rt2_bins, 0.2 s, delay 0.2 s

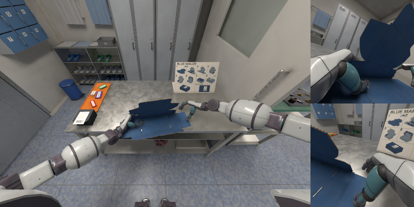R 653 -244 831, -15 49 -86, 96 29 0, 100, tips 21 -2 154, 30 118 155, 6 118 154. L 595 115 820, 28 -87 -41, -91 -10 -41, 36, tips 30 -34 152, 30 -91 155, 5 -90 155. Base. Head 0 48. Camera 126 0 1533, 67 0 -74, 0 -100 0

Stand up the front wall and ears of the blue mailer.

0 128 128 128 128 128 128 40 128 128 128 128 128 128 128 128 128 128 128 128 128 128 128 157 128 128 128 128 128 128 128 128 128 128 128 128 128 128
